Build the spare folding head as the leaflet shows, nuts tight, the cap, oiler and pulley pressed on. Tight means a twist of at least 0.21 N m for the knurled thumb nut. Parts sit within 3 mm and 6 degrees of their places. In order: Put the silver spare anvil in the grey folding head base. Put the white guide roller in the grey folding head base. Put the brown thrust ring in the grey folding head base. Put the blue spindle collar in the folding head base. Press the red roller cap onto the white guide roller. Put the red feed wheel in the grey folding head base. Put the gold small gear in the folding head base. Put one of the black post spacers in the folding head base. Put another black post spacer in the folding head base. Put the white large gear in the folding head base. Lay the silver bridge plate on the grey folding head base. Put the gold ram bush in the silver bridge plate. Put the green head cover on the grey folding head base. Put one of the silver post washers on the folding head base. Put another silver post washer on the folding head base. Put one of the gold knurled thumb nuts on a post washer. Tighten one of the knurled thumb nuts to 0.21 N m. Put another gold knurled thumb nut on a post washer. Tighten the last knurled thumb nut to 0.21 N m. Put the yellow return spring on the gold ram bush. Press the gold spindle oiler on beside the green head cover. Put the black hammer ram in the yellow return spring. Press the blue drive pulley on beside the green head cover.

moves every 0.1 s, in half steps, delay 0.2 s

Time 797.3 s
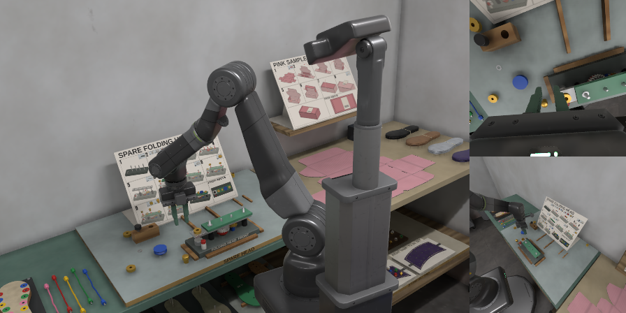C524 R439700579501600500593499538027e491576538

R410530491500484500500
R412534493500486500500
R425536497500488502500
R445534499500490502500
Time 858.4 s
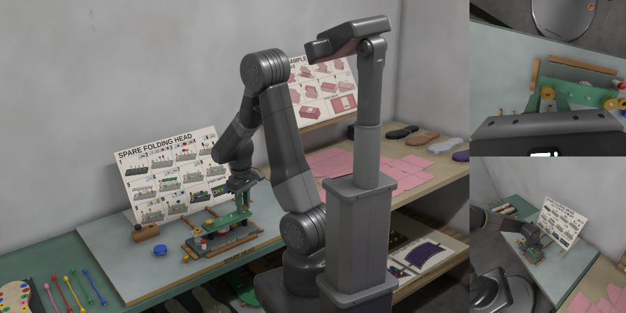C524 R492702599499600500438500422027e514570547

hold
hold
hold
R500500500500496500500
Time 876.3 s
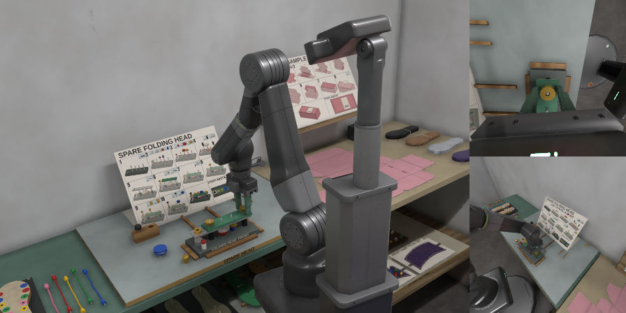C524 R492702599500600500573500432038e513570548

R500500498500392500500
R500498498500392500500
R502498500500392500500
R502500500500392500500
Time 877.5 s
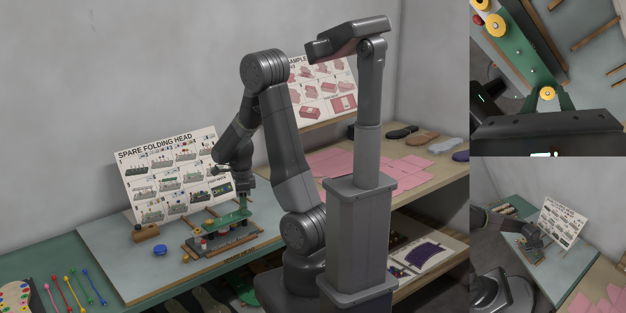C524 R492702599500600500472500596038e514570548

R502498500500392500500
R500500500500392500500
R500500500500390500500
R500498500502390500500
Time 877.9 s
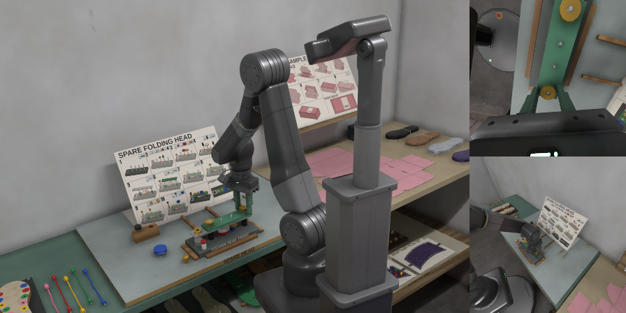C524 R492702599500600500415500553038e514570548

R502498498502396500500
R502500498500416500500
R502500500500440500500
R500500500500468500500
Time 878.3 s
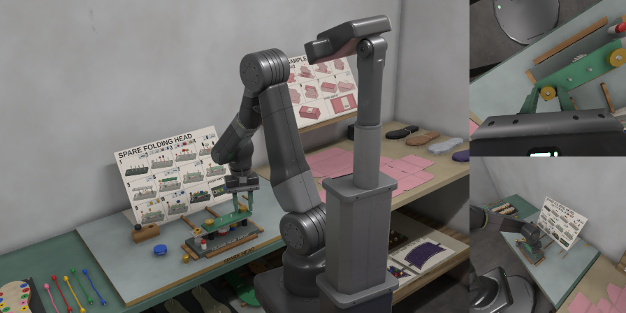C524 R492702599500600500403500476038e514570547

R500498498500490500500
R500498498500498500500
R502498500500500500462
R502500500
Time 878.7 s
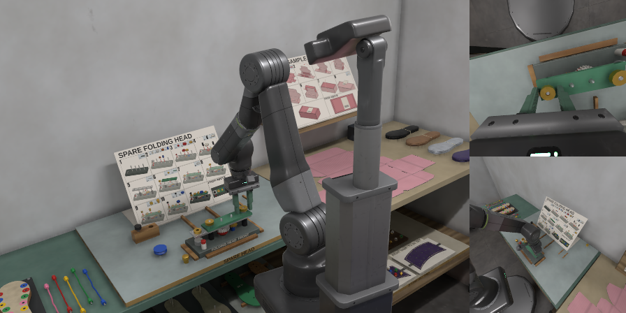C524 R492702599500600500410500456038e513570548

hold
hold
hold
hold
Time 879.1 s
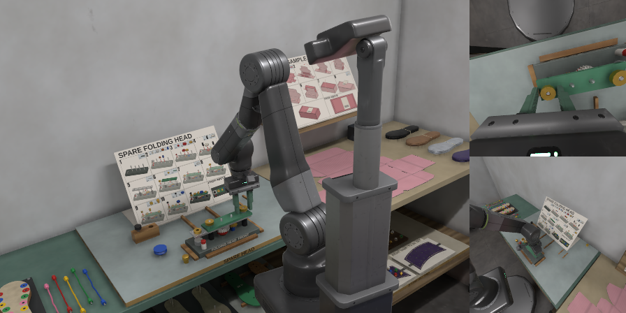C524 R492702599500600500410500456030e513570548

R502498500500504500500
R502498500500522500500
R502498500500548500500
R502498500500576500500
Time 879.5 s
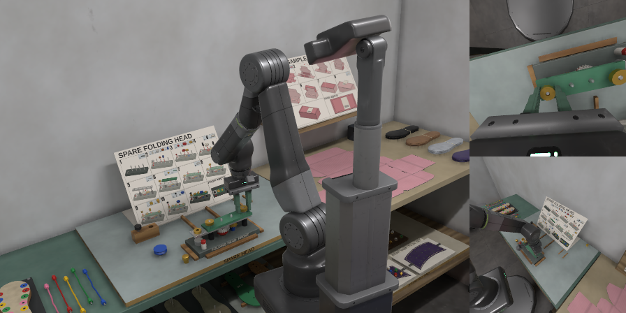C524 R492702599500600500407500463029e513570548

R502498500500598500500
R502498500500608500500
R502498500500608500500
R502498500500608500500
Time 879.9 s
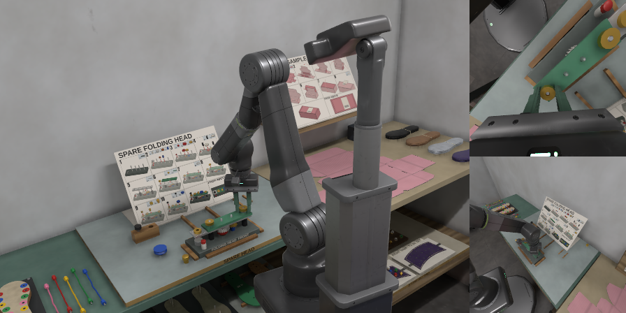C524 R492702599500600500402500520029e513570548

R502498500500610500500
R502498500500610500500
R502498500500608500500
R502498500500608500500
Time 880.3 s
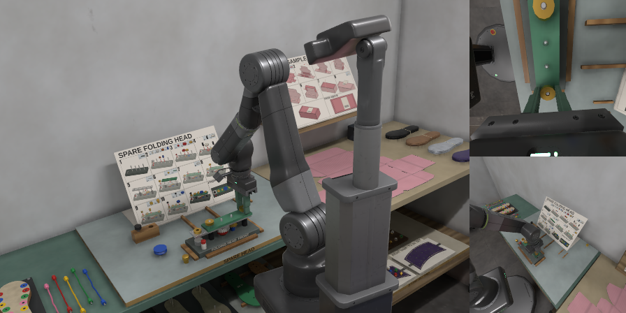C524 R492702599500600500449500586029e513570548

R502498500500610500500
R502498500500610500500
R502498500500608500500
R502498500500608500500
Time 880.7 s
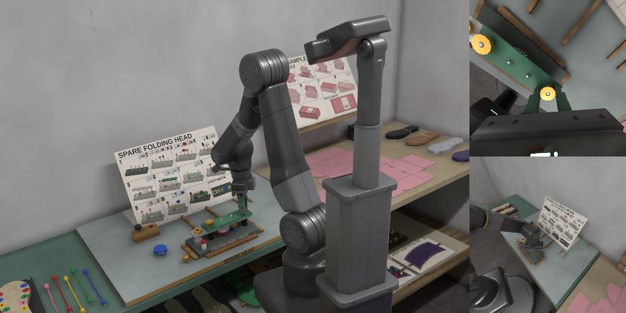C524 R492703599500600500530500595029e513570548

R502498500500608500500
R502498500500608500500
R502498500500610500500
R502498500500610500500
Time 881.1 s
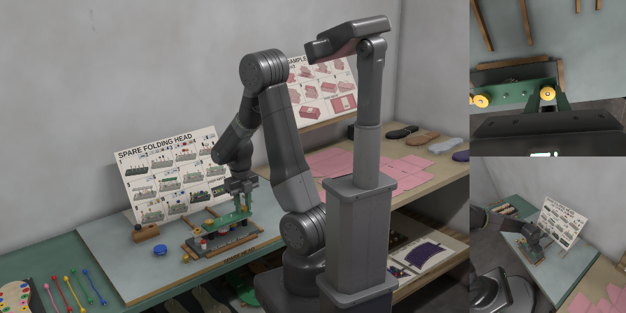C524 R492703599500600500591500542029e513570548

R502498500500608500500
R502498500500608500500
R502498500500608500500
R502498500500608500500
